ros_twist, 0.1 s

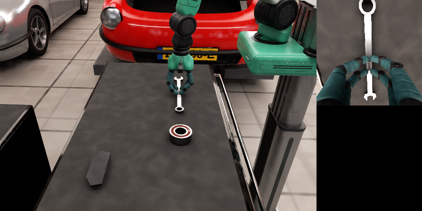R 417 166 972, 0 0 -100, 100 -1 0, 1, tips 18 -7 144, 18 9 145, -18 9 145, -18 -10 145. Camera 458 1087 1483, 3 -84 -54, -100 -4 1

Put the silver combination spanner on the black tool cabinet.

twist: {linear: {x: 0.000, y: 0.000, z: 0.000}, angular: {x: 0.00, y: 0.00, z: 0.00}}
gripper: {position: 0.000}
thumb: {thumb_x: 0.000, thumb_y: 0.000, thumb_z: 0.000}
index: {index_x: 0.000, index_y: 0.000, index_z: 0.000}
middle: {middle_x: 0.000, middle_y: 0.000, middle_z: 0.000}
ring: {ring_x: 0.000, ring_y: 0.000, ring_z: 0.000}
